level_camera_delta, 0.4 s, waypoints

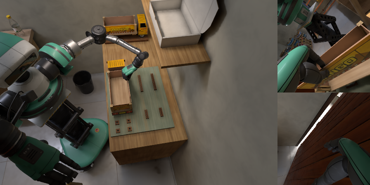R -219 522 74, 0 100 0, 88 0 -47, 96, tips 15 -12 123, 21 106 124, 4 106 125, -13 107 122, -28 104 102. L -64 988 681, -3 97 -22, 97 8 24, 0, tips 15 -39 124, 16 -53 126, 6 -44 65, -10 -42 58, -22 -41 53. Base. Camera 1275, 2 87 50, 100 -2 0

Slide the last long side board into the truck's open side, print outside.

R500500500 L500507504497501500501t501494498i501507498m500500500r500500500l500500500 B500500500
